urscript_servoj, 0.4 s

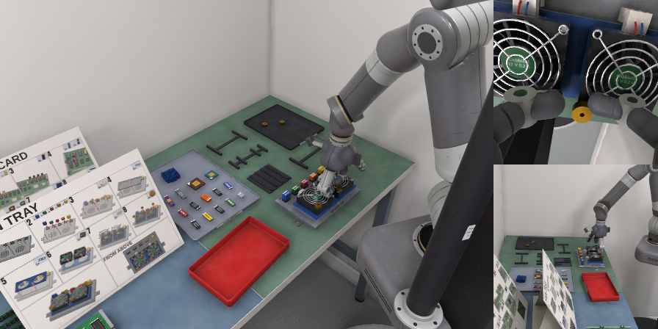R joints -63 14 -49 136 7 42 44, 405 106 70, 0 0 -100, 58 -82 1, 20, tips 0 -22 157, 30 124 157, 0 21 160, -30 125 157. Torso joints 736. Base. Camera -386 576 885, 75 -19 -63, -27 -96 -3
servoj([-1.1022, 0.2472, -0.8579, 2.3676, 0.1218, 0.7339, 0.7692])
rq_move(222)
set_thumb([0.000, -0.022, 0.157])
set_index([0.030, 0.124, 0.157])
set_middle([0.000, 0.021, 0.160])
set_ring([-0.030, 0.125, 0.157])
set_torso([0.736])
set_base([0.000, 0.000, 0.0000])

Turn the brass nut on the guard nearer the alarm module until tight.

servoj([-1.1900, 0.1544, -0.8982, 2.4599, 0.0348, 0.6891, 0.8964])
rq_move(218)
set_thumb([0.000, -0.024, 0.158])
set_index([0.030, 0.124, 0.158])
set_base([0.000, 0.000, 0.0002])
